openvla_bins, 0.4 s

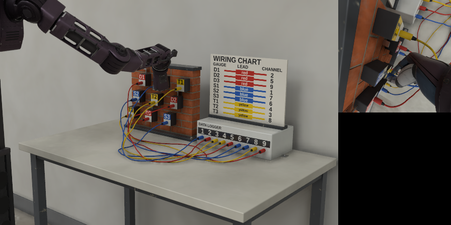R -47 -113 2067, -35 15 92, 36 93 -2, 1, tips 13 30 104, 13 49 105, 6 38 52, -8 36 47, -19 35 43. Base. Camera 561, 0 -98 -22

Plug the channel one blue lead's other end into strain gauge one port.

128 129 126 128 128 128 26 126 114 131 127 143 132 128 128 128 128 128 128 128 128 128 128 128 128
